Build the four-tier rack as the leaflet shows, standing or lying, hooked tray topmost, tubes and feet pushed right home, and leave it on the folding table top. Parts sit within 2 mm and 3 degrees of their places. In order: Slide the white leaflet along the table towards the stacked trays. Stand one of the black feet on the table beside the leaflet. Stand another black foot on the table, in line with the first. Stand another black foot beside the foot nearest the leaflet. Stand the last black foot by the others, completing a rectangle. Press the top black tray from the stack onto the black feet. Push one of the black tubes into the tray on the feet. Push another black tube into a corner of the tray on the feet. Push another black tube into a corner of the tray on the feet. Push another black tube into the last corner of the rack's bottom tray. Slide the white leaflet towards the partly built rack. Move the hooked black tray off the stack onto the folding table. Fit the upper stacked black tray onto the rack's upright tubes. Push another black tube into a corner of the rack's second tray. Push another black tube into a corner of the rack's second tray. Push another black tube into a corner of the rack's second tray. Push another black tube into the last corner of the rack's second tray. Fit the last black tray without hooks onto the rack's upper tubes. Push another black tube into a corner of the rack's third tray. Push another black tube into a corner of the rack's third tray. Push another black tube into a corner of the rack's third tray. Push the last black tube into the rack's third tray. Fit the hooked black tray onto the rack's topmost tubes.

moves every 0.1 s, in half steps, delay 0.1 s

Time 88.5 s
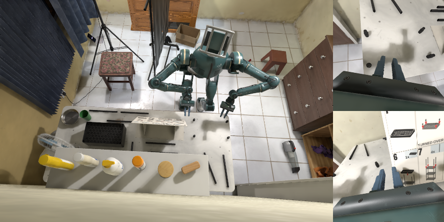C567 R545865394496541409400499505020e480820445 L622868393477577441407500536020e708807441

R408446503529502499500 L415454515498480501500e397462431
R406448503531502498500 L415456515500478500500
R405448506531500498500 L414458513500478500500
R411452504531500498500 L420462513500480500500
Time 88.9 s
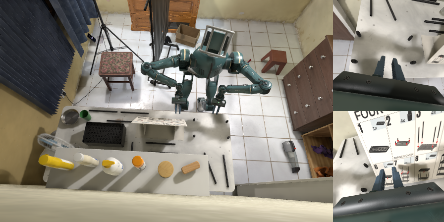C567 R525853395496560420400500505020e464809472 L603858397487577437402500520020e685799426

R422456505531500498500 L432466512500480500500
R443468506525500500500 L450474508500484500500e424478487
R464482505519500500500 L466484507500488500500
R484494501511500501500 L482492504498492501500
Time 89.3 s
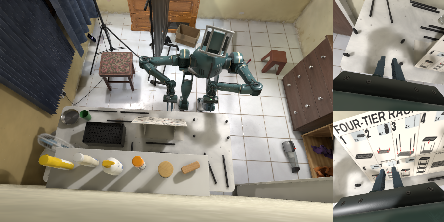C567 R510845397497575433400500505020e460809486 L590851399496577436400501507020e665794420

hold
R500500500
hold
hold
